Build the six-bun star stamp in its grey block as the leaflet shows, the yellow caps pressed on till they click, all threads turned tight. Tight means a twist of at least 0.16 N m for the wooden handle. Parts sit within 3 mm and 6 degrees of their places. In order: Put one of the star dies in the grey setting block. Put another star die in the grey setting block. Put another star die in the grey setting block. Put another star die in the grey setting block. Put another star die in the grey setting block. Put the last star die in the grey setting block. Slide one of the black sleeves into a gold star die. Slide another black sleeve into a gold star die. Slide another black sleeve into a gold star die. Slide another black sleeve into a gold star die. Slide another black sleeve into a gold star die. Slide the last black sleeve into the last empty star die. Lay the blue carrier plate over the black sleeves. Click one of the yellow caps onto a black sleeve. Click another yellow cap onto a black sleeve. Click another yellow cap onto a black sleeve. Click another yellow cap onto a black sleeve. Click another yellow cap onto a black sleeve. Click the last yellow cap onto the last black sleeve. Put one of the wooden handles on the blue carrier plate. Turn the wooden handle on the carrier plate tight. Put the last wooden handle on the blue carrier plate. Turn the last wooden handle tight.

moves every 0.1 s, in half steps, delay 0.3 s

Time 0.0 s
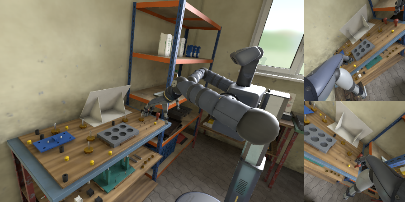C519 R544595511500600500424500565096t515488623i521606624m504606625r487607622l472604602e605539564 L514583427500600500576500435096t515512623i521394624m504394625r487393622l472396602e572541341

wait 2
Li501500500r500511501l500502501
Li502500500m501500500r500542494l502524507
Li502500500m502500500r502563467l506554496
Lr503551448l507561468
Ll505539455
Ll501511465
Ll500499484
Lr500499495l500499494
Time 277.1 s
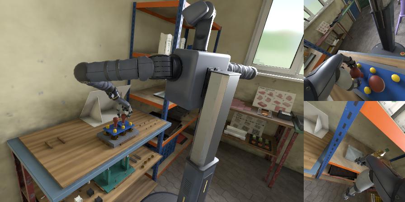C519 R589562586500600500435500576096t515488623i521606624m504606625r487607622l472604602e673524526 L463619495500600499405500469039t515480625i524426626m507426625r490461564l478461559e428536425

L504498501502446500500
L504498501500448500500e503502476
L502500500500448498500e509524469
L502500500500446498500e514542462
L500500498500444500500e518550460
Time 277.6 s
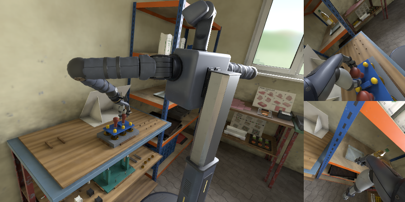C519 R589562586500600500435500576096t515488623i521606624m504606625r487607622l472604602e673524526 L463619495500600500447500415039t515480625i524426626m507426625r490460566l479461559e427531412

L498500500500442502500e521556469
L498500500500430502500
L500500502500418502500
L499498504502420502500t500494500i500505500m500505500
L500498502502434500500
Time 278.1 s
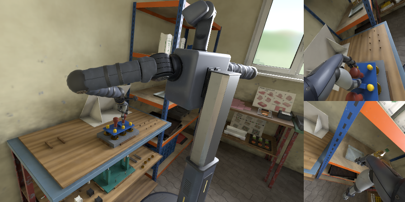C519 R589562586500600500435500576096t515488623i521606624m504606625r487607622l472604602e673524526 L463619495501600499497499400039t515480625i524426626m507426625r490460566l479461559e431541402

L500500500500456500500t500494500i500506500m500505500
L500502500500480502500t500496499i500502500m500501500
Lt501486496i499506498m499506498r500500498l500500498
Lt503477493i499510497m499509496r500500497
L500500500498514500500t503480494i499509497l501500497
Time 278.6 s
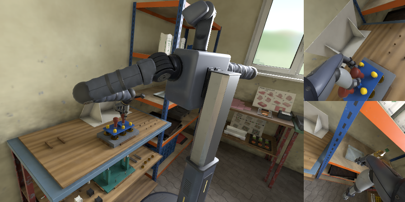C519 R589562586500600500435500576096t515488623i521606624m504606625r487607622l472604602e673524526 L463618495501600501552500415031t515476625i524431626m507430625r490460566l479461559e435553405

L500500500500536500500i499511498m500510497r500500497
L500500500500556500500t502481495r500500497l501499498
L500500500500572500500t501480494i498511497l500500498
L500500498500580498500t500481495i498511497m500509497r500500497l500500498
L500500498500574498500t500482495i499510497m500508497l500500498e483450506
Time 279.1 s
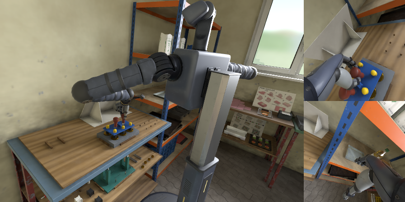C519 R589562586500600500435500576096t515488623i521606624m504606625r487607622l472604602e673524526 L463619495500600500542500409028t516474624i524431625m506431625r490460562l479460556e435552404

L500500500500564498500t500483496r500499497l500499498
L500500500500560500500i499509498m500507498l500499498
L500500498500558500500t501483496l500499498
L500500498500558500500t501483496r499499499
L500500500500560500500t501485496l500499499
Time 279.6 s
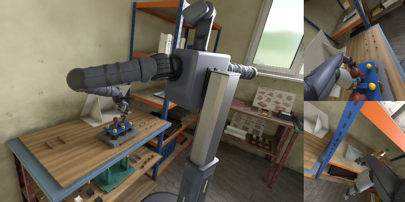C519 R589562586500600500435500576096t515488623i521606624m504606625r487607622l472604602e673524526 L463619495501600500472500404028t515475624i524431625m506431625r491459558l479460553e431540403

L500500500500562498500i499509498r499499499e494498538
L502500500500574498500t501486496i499508498m500507498r500499499
L502500500500594500500r500498499
L502500500500606500500m500506498e500518581
L502500500500608500500t501485496
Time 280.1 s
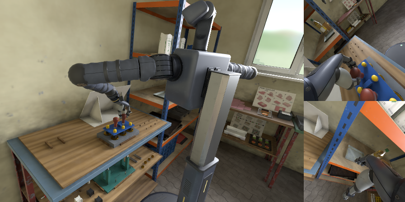C519 R589562586500600500435500576096t515488623i521606624m504606625r487607622l472604602e673524526 L463619495500600500425500434029t515475624i524431625m506431625r490458556l478458551e428536411

L502500500500608500500t501483496i499508498m500507498e508506594
L502500498500610500500i499509498
L502500498500610500500t501482496
L502500498500608502500e522494586
L500500500500608502500t501483496i498508498
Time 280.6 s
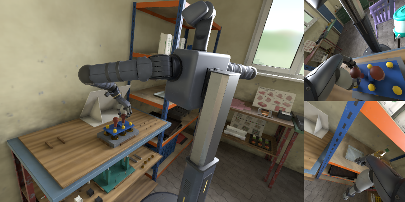C519 R589562586500600500435500576096t515488623i521606624m504606625r487607622l472604602e673524526 L463619495501600500404501526029t516475624i524431625m507431625r490457556l478458551e429540432

L500500500500610502500
L500500498500596502500t500485496i499507498m500506498e519486551
L500500498500572502500t500486496m500505498
L500500500500544502500
L500500500500520500500t499486497
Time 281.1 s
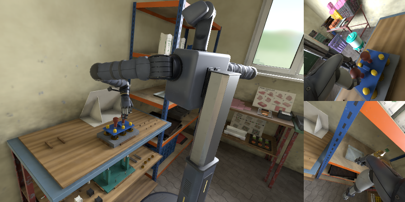C519 R589562586500600500435500576096t515488623i521606624m504606625r487607622l472604602e673524526 L463619495501600500471501596029t516475625i523431625m507432625r490457556l478458551e434539453

Lt500484496m499506498
Lt500483496i499509498m499507498
Li499508498
Lt500492498i499504499m500503499
Lt500501500i499500500m501500500
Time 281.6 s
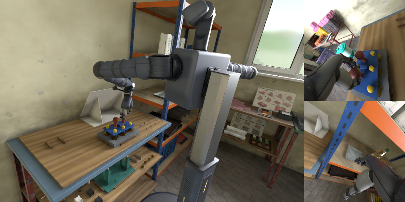C519 R589562586500600500435500576096t515488623i521606624m504606625r487607622l472604602e673523526 L463619495501600499498501600029t516475624i524431625m506432625r490457556l478458551e436537458

L500498498502498500500t500502500i500498500m501498500
Lt500503500i500497500m500497500
L500500500500484500500t500503500i500496500m500496500
L500500500498464500500i500498500
L500500500500436500500i500499500r500502502l500501502
L500500500500410502500r500501504l501502503e484508459
L498500498500396500500t499500500r500502507l501502506
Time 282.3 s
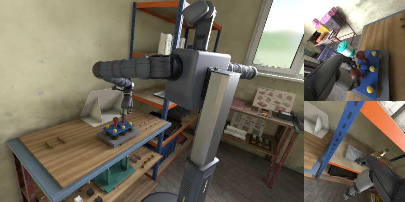C519 R589562586500600500435500576096t515488623i521606624m504606625r487607622l472604602e673523526 L463619495500600500489500599037t516479624i524427625m506427625r490457556l478458551e436537457

L498500498500392500500i500499500l500501503
L498500498500392500500r500500504e479506422
L500500500500392500500r500500502l500500502
L500500500500392500500r500500502e483492409
L500500498500392500500
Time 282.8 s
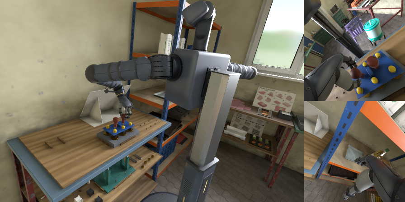C519 R589562586500600500435500576096t515488623i521606624m504606625r487607622l472604602e673524526 L463619495500600499422500563038t515480624i524427625m507427625r490459562l479460556e432540445

L500498500500390500500r500500501l500500502
L500500500502390500500r500501501e497478413
L500500498502404500500
L502498498502424500500l501501501
L502498500502436500500
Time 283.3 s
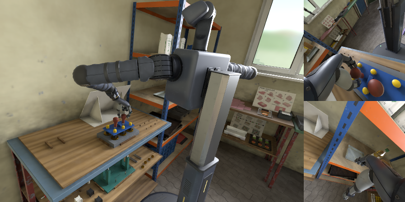C519 R589562586500600500435500576096t515488623i521606624m504606625r487607622l472604602e673524526 L463619495500600497410499457039t515480624i524426625m507426625r490459565l478460559e428539421

L502500500500440500500e505500468
L502500500500442500500e511524465
L502500498500440500500e516538462
L500500498500440500500e519546466
L500500500500434502500e522554473
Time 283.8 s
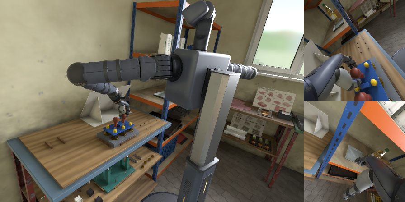C519 R589562586500600500435500576096t515488623i521606624m504606625r487607622l472604602e673524526 L463619495501600498456499410039t515480624i524426625m507426625r490460566l479461560e429535408

L500500502500422502500
L498498502500414502500t500496500i500504500m500504500
L498498502502424502500t500495500i500505500m500505500
L500500502502440502500t500495500i500505500m500505500
L500502500500468500500t500499500i499500500m500501500
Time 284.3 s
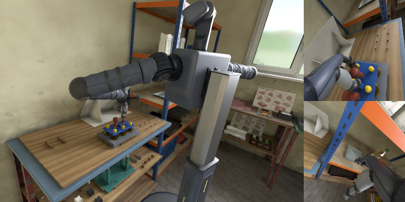C519 R589562586500600500435500576096t515488623i521606624m504606625r487607622l472604602e673524526 L463619495502600499519498402038t515480624i524426625m507427625r490460566l479461560e434548401

L502502500498490500500t502489497i499504499m499505498r500500499l500499498
Lt503479494i499509498m499509496r500500497l501500497
L500500500500506500500t503475492i499512497m499512495l501500497
L500500500500524500500t502480494i499510497m500510496r500500497l501500497
L500500500500546500500t501484496i499508498m500508498r500500497
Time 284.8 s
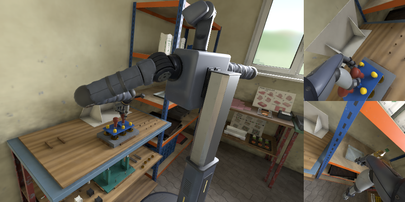C519 R589562586500600500435500576096t515488623i521606624m504606625r487607622l472604602e673524526 L463619495502600500553499415030t515475624i523430625m506430625r490460565l479461559e437556404

L500500500500568500500r500500497l500500498
L500500498500584500500t501483496i499509498m500509498r500500497l500500498
L500500498500582498500t501481495i499510498m500510497l500500498e476438509
L502500500500570498500t501480494r500499497l500499498e474436528
L500500500500562498500m500511496l500499498e477442535
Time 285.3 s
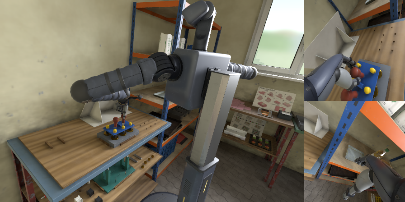C519 R589562586500600500435500576096t515488623i521606624m504606625r487607622l472604602e673524526 L463619495501600499515499401029t515474624i524431625m506431625r490460561l479461555e435550401

L500500500500560498500t500487497i499506499m500507498e482452542
L500500500500558500500t500488497r499499499l500499499
L500500500500558500500m500506498l500499499e493488535
L500500498500558498500t500486497i499507498m500507498r500499499
L500500500500564498500e497506536
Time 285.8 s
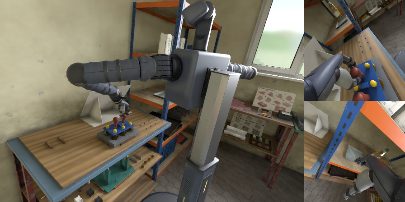C519 R589562586500600500435500576096t515488623i521606624m504606625r487607622l472604602e673524526 L463619495501600498454499411029t515475624i524431625m506431625r490459557l479460552e429535407

L502500500500582500500
L502500500502600500500t500485496i499508498r500498499l500499500
L502500500502608498500i499507498e504514583
L502500500500610498500t500484495i499508498m500508497
L502500500500610500500t500483495
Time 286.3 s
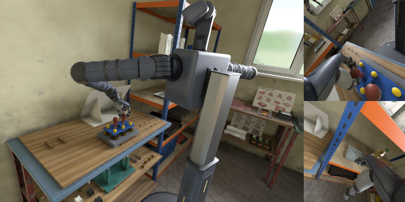C519 R589562586500600500435500576096t515488623i521606624m504606625r487607622l472604602e673524526 L463619495500600499409499458029t515475624i523431625m506431625r490458556l478459551e428535418

L502500500500610500500t501482495m500509497e519502594
L502500498500610500500t501480495i499509498
L502498498500610502500i499510498m500510497e523492578
L502498498500608502500
L502500498500602500500i499509498m500509497e522488558
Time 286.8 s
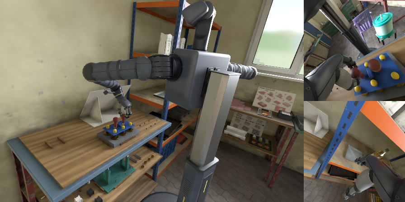C519 R589562586500600500435500576096t515488623i521606624m504606625r487607622l472604602e673524526 L463619495501600500417501556029t515475624i523431625m506431625r490457556l478458551e430538441

L500500498500582500500t500482495i499508498m500508497
L500500498500558502500t499483496i499507498m500507497
L500500498500530502500t499484496
Lt499485496
hold
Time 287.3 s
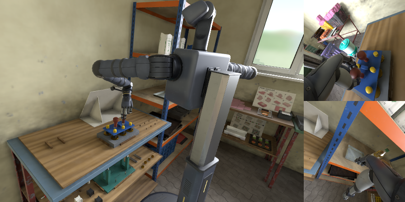C519 R589562586500600500435500576096t515488623i521606624m504606625r487607622l472604602e673524526 L463619495501600500490500600028t515475624i524432625m506432625r490457556l478458551e436536457

Lt499488497i499505499m500505498
Lt499493499i500503500m500503499
Lt500498500i500501500m500501500
Lt500501500i500499500m500499500
L500500500500498500500t500502500i500498500m500498500
L500500500500492500500t500503500i500496500m500496500
L500500500500472500500
L500500500500448500500i500498500e491502480
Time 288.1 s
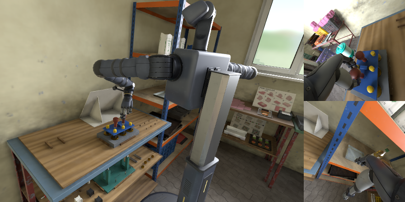C519 R589562586500600500435500576096t515488623i521606624m504606625r487607622l472604602e673524526 L463619495500600500498500600032t515477625i524430625m506430625r490457556l478458551e436535459

L500500500500420500500m500499500r500501502l500500502
L498500500500400502500r500502506l501502505
L498500498500392500500r500502504l501504505e476510430
L498500498502392500500i500499500r500503504l501502505
L500498500502392500500r500502504l500500503e478500416
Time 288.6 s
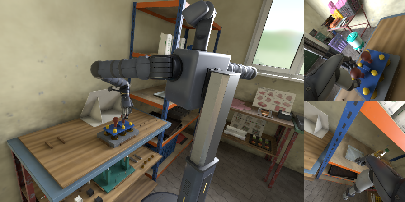C519 R589562586500600500435500576096t515488623i521606624m504606625r487607622l472604602e673524526 L463619495500600499461501592038t515480625i524427625m506427626r490457556l478458551e434537455

L502500498500392500500l500500503
L500498500500392500500e486492405
L500500500502392500500r500500502
L500500498502394500500r500499501e495482410
L500500498502400500500r500499501
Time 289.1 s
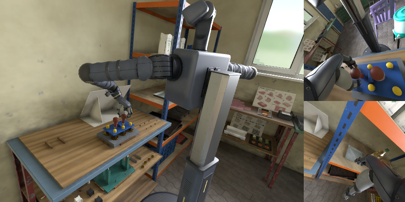C519 R589562586500600500435500576096t515488623i521606624m504606625r487607622l472604602e673524526 L463619495500600498400500505039t515480625i524426626m506426626r490461564l478461559e429538434

L500498500502418500500e499472453
L502498500502436500500
L502498500502444500500
L504500501500446500500e507514469
L504500501500444500500e512536461
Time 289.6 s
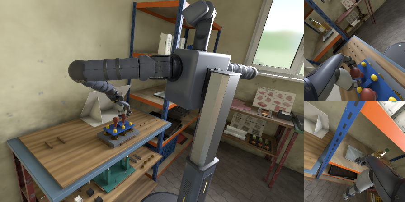C519 R589562586500600500435500576096t515488623i521606624m504606625r487607622l472604602e673524526 L463619495500600498433499426039t515480625i524426626m506426626r491460565l479461559e428533414

L500500498500442500500e516546460
L498498498500442500500e519550464
L500500500500434502500e522558473
L500500502500420502500
L498500502502414502500t500494500i500506500m500505500
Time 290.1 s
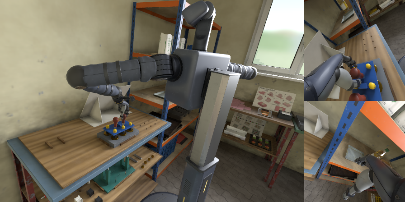C519 R589562586500600500435500576096t515488623i521606624m504606625r487607622l472604602e673524526 L464619495501600498474499404039t515480625i524426626m506426626r491460566l479461559e430537405

L498498502502426502500
L500500502500444500500i500506500m500505500
L502500502500470500500t501495499i499502499m500502499
Lt502485496i499506498m500506497r499499498l500499498
Lt503478493i498509497m500509496r500500497l501500497
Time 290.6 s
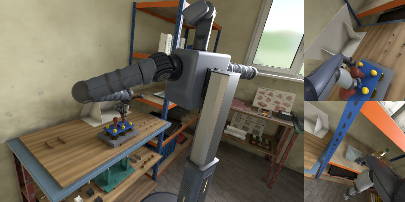C519 R589562586500600500435500576096t515488623i521606624m504606625r487607622l472604602e673524526 L463619495501600499541499409032t515476625i524430626m506430626r491460566l479461559e435552403

L500500500498506502500t503481495i499509498r500500497l501499497
L500500500500526500500t503481495i499510498m500510497r500500497l501499498
L500500500500548500500r500500497l501500498
L500500498500568500500t501481494r500500497l500500498
L500500498500578498500t500482495m500509497r500500497l500500498
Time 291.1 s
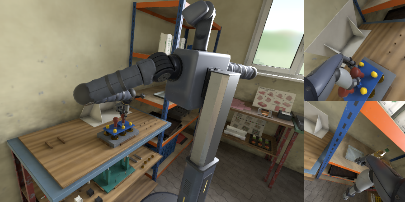C519 R589562586500600500435500576096t515488623i521606624m504606625r487607622l472604602e673524526 L463619495501600499549499413028t515474624i524431625m506431625r490460562l479460556e436555405

L500500498500578498500t500483496i498509498m500508498l500500498e481446503
L500500498500572498500t500484496r500499498l500499498
L500500500500566498500r500499498l500499498e484460526
L500500500500564500500t500485496i499508498e482456538
L500500498500562500500m500507497r499499499l500499499
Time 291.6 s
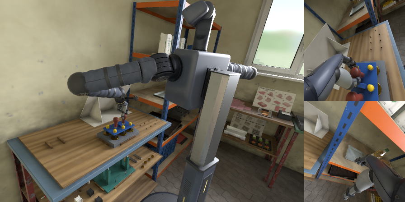C519 R589562586500600500435500576096t515488623i521606624m504606625r487607622l472604602e673524526 L463619495500600499486499401028t516474624i524431625m506431625r490460559l479460553e432543402

L500500500500562500500t500486496l500499499
L500500500500562500500m500507498r499499499
L500500500500574498500r500499499e497510546
L500500498500594498500t500484496
L502500500500606498500m500508497
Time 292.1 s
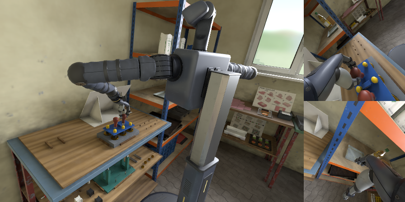C519 R589562586500600500435500576096t515488623i521606624m504606625r487607622l472604602e673524526 L463619495500600499434499425029t516475624i524431625m506431625r490458557l478458551e428535410

L502500500500610500500r500499500e505514592
L502500500500610500500
L502500500500608500500e514502595
L502500500500608500500
L502500498500610500500
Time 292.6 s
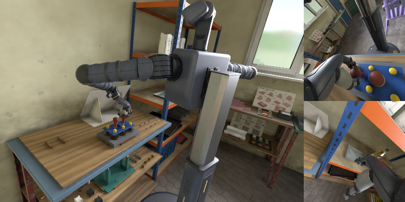C519 R589562586500600500435500576096t515488623i521606624m504606625r487607622l472604602e673524526 L463619495500600500400500507028t515475624i524431625m506431625r490457556l478458551e428539428

L502500498500610500500e523490576
L502500500500608502500
L502498498500594502500
L502498498500574502500
L500500498500546500500
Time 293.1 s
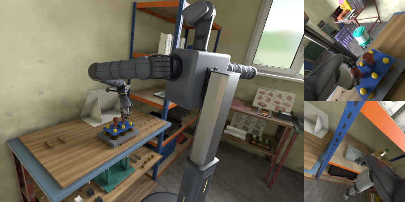C519 R589562586500600500435500576096t515488623i521606624m504606625r487607622l472604602e673524526 L463619495501600500453500588028t515475624i524431625m506431625r490457556l478458551e433539450

L500500500502520500500
hold
hold
Lt499484496m500507498
Lt500492498i500504499m500503499
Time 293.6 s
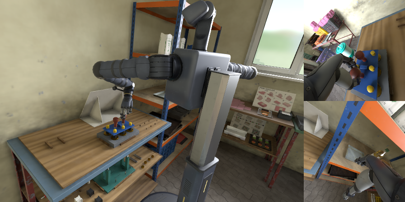C519 R589562586500600500435500576096t515488623i521606624m504606625r487607622l472604602e673524526 L463619495501600500498500600029t516475624i524431625m506431625r490457556l478458551e436537458

L500498498500498500500t500501500i500499500m500499500
Lt500502500i500498500m500498500
L500500498500496500500t500503500i500497500m500497500
L500500500500478500500t500503500i500497500m500497500e497498495
L500500500500452500500
L500500500500424500500r500501501l500501501
L498500498498404500500m500499500r500500503l500500503e483510453
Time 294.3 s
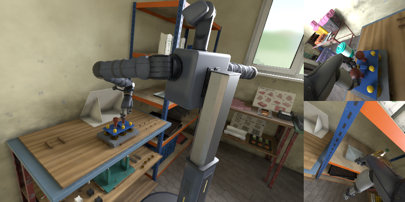C519 R589562586500600500435500576096t515488623i521606624m504606625r487607622l472604602e673524526 L463619495501600500497500600034t516478624i524429625m506429625r490457556l478458551e436537458

L498500498498394500500r500501504l500501504
L498500500500392500500t499500500r500503504l501503504
L500500498502392498500i500499500r500502505l501502505e478502416
L500500498502392498500r500501505
L500500500500392500500
